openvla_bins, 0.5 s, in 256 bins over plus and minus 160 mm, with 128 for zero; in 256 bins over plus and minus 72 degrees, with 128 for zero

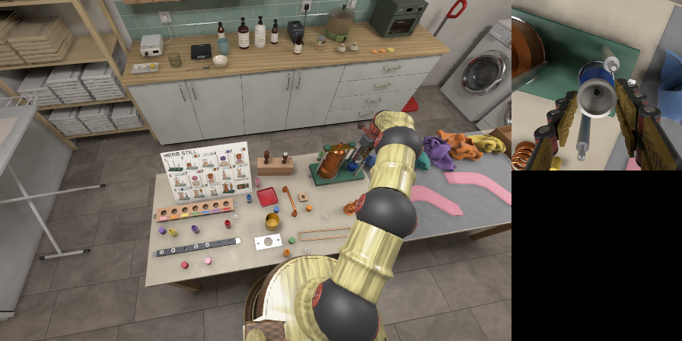R 559 -73 1172, 0 54 84, 87 -41 26, 46. Base. Camera 1895, 0 -53 -85

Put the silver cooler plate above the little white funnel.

128 128 128 128 128 128 117 128 128 128
